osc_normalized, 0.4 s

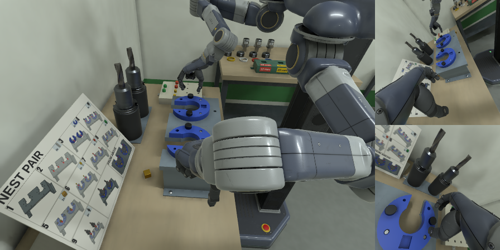R 386 -45 211, 0 -1 -100, 96 -27 0, 52, tips 15 14 124, 24 80 125, 7 80 125, -10 41 66, -22 40 59. L 345 478 292, 0 0 -100, -34 94 0, 73, tips 14 -3 124, 24 -90 125, 6 -91 125, -10 -40 66, -21 -39 60. Base. Camera 379 738 656, 1 -77 -64, -100 -5 3

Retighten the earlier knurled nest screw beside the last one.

[0.002, 0.231, 0.007, 0.004, 0.004, 0.641, -0.08, 0.000, 0.000, 0.000, 0.000, 0.000, 0.000, 0.000, 0.000, 0.000, 0.000, 0.000, 0.000, 0.000, 0.000, 0.000, 0.000, 0.000, 0.000, 0.000, 0.000, 0.000, -0.51, 0.000, 0.000, 0.000, 0.000, 0.000, 0.000, 0.000, 0.000, 0.000, 0.000, 0.000, 0.000, 0.000, 0.000, 0.000, 0.000, 0.000, 0.000]
